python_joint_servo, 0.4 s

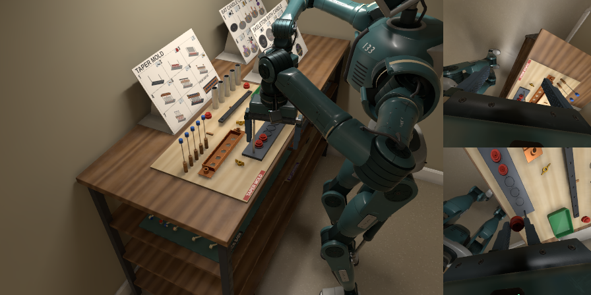R joints 101 35 -97 118 -82 86 22, 373 -100 1062, -1 -1 -100, 86 -50 0, 29. L joints 116 78 -94 119 -75 106 -51, 350 350 1158, 0 0 -100, 100 -7 0, 110. Torso joints 466. Base. Camera 281 1065 1742, 21 -73 -65, -97 -23 -5
right.servo_j([1.763, 0.616, -1.686, 2.051, -1.428, 1.505, 0.379])
right.gripper.move(0.029)
left.servo_j([2.022, 1.363, -1.635, 2.069, -1.303, 1.856, -0.898])
left.gripper.move(0.110)
torso.move(0.466)
base.move(0.000, 0.000, 0.000)

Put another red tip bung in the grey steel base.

right.servo_j([1.613, 0.390, -1.761, 1.836, -1.579, 1.394, 0.401])
right.gripper.move(0.018)
